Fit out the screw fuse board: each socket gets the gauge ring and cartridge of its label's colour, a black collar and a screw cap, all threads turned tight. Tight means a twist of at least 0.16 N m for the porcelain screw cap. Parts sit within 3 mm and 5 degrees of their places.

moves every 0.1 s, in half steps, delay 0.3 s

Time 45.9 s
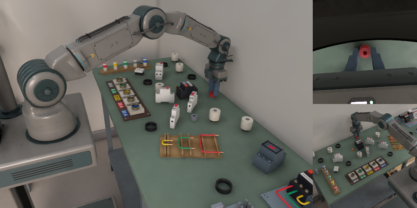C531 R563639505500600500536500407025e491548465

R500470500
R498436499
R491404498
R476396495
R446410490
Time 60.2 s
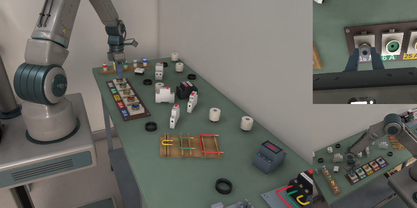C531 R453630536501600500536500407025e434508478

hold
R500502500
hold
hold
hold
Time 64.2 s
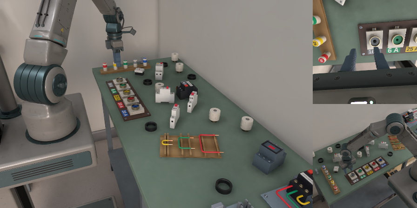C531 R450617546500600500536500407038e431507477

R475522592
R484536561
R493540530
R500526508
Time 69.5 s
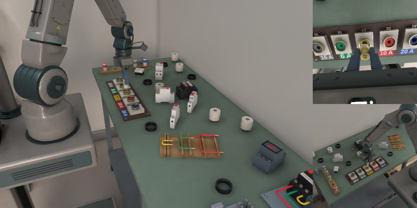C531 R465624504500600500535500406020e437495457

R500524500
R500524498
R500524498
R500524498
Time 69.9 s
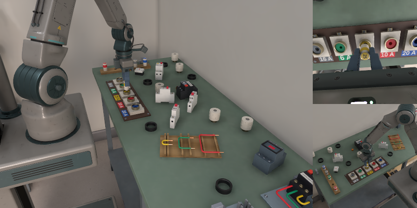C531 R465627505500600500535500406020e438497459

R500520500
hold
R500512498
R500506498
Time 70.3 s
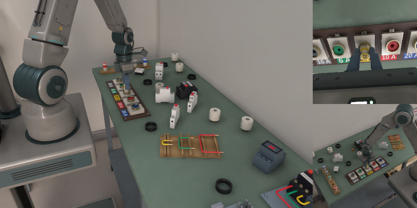C531 R465630504500600501535500406020e439498461

R500504498
hold
hold
R500500500
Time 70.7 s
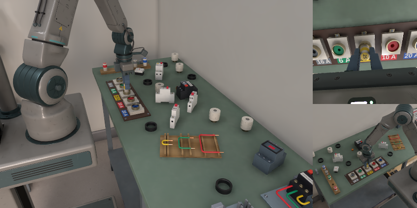C531 R465630505500600500535500406020e439498461

hold
hold
hold
R500500500500500500514
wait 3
R500490500
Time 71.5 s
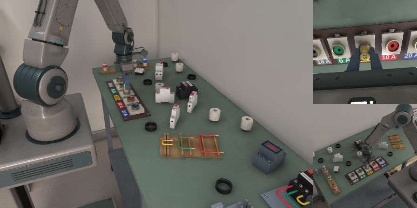C531 R465630505500600500535500406031e439498461

R501466504
R500446518500500500504
R501438549
R504448579
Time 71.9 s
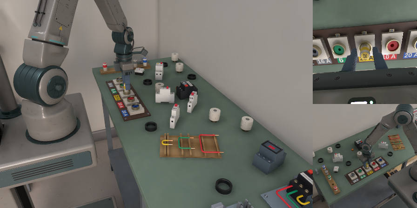C531 R465628505500600500535500406034e439498461

R505470600
R505492608
R504500614
R504500614
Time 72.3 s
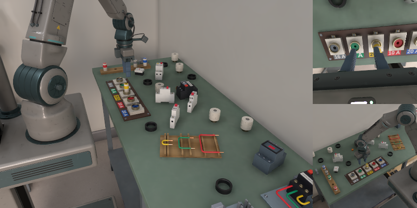C531 R465617516500600500535500406038e436496459

R504500612
R506500612
R506500612
R506500612
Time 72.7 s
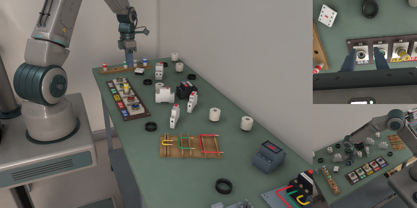C531 R466617539500600500535499406038e438505472

R504500612
R504504612
R507510607
R508522593502498500500
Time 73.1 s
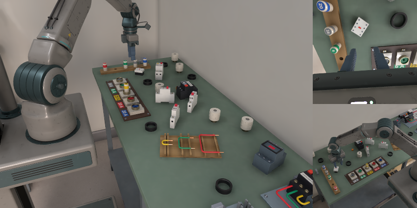C531 R468617562500600499535499406038e440518486

R504534559
R500538527
R502522508
hold
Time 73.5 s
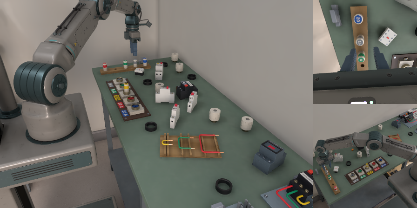C531 R469620583500600499536499407038e441541500

hold
hold
hold
R504520499
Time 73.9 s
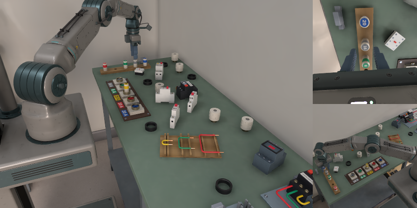C531 R469624585500600500536500407038e442548502

R506538501
R506546499
R502532501
R500518498
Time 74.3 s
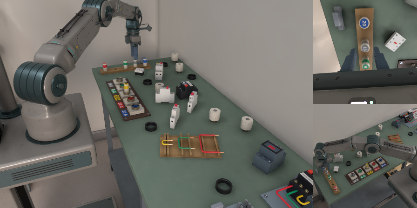C531 R469627584501600500536500407038e442548502

hold
hold
R500498500500500500462
hold
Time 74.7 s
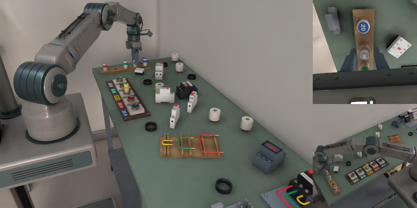C531 R470633584500600500536500407038e443552503

hold
hold
hold
hold
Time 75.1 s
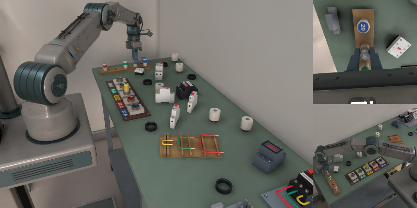C531 R470633584500600500536500407020e443552503

R500472500
R500442498
R498412492
R493404479
R485414452
R474436424
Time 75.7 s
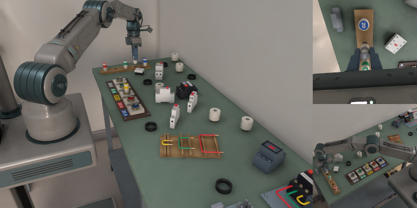C531 R470625584501600500536500407020e442549503

R467464405
R465486397
R465500393
R465502393
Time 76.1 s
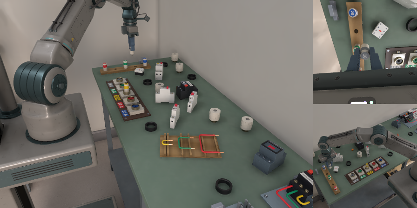C531 R466610573501600501536500407020e440530494

R465502393
R465510397
R472538416
R480566443
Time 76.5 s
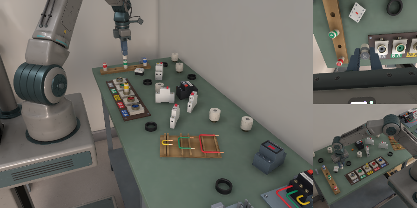C531 R458609552501600501536500407020e435510479

R491572471
R498556490
R500530498
hold
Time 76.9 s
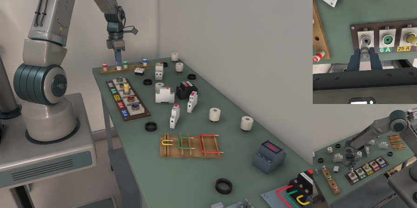C531 R453618537500600500536500407020e432503471

hold
hold
hold
hold
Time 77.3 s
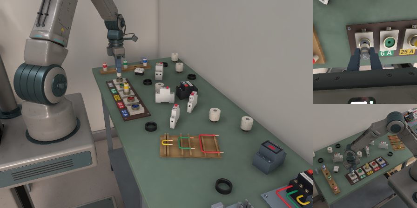C531 R453624536500600500536500407020e433505474

hold
R500504502
R500510502
R500516502
R500520500
R502524500
R502524500
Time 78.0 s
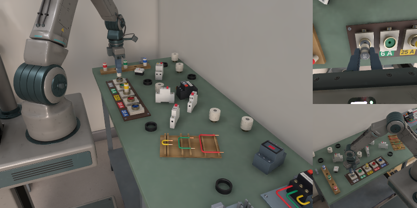C531 R453625536500600500536500407020e433506475

R500522500500502500500
R500524500
R500522500
hold
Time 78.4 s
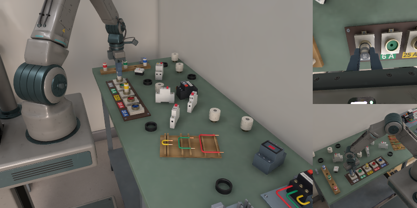C531 R453629536500600500536500407020e434508477

R500512500
R500506500
R500504500
hold
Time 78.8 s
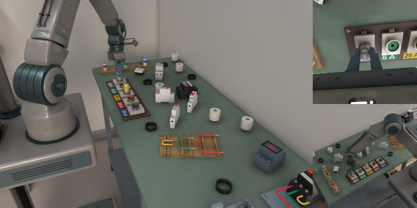C531 R453630536501600500535500406020e434508478

hold
R500500500
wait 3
R500500500500500500514
hold
hold
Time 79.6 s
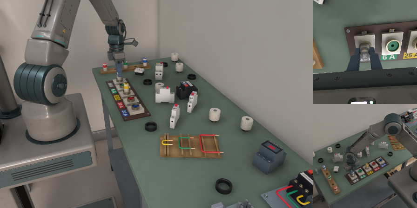C531 R453630537500600500535500406020e434508477

hold
R500490500
R500468502
R502446516500500500504
R503436547
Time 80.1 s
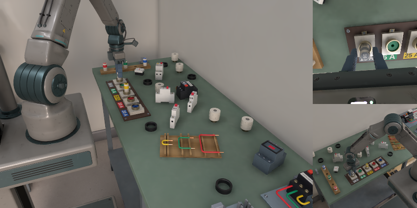C531 R453630537500600500535500406034e434508478

R504446577
R505472598
R505492608
R506500612
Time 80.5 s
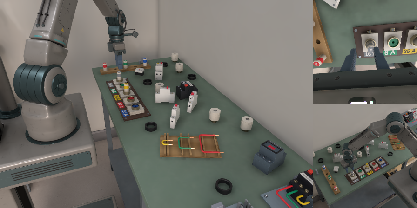C531 R454619543500600500535500406038e433506475

R507504609
R506512603
R505524589
R503536557
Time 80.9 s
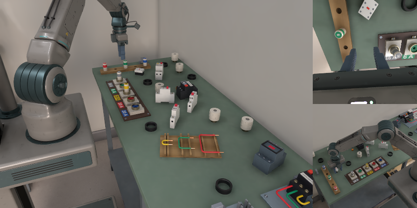C531 R455617565500600499535499406038e433517487

R502538524
hold
R500506500
hold
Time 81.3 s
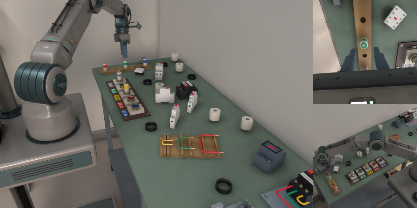C531 R456623580500600499535499406038e435535499

hold
R504520499
R506538501
R506544501
R502532501
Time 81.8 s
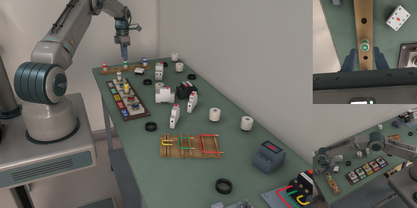C531 R456624580500600500535500406038e435537499

R500518498
hold
R500500500
R500498500500500500462
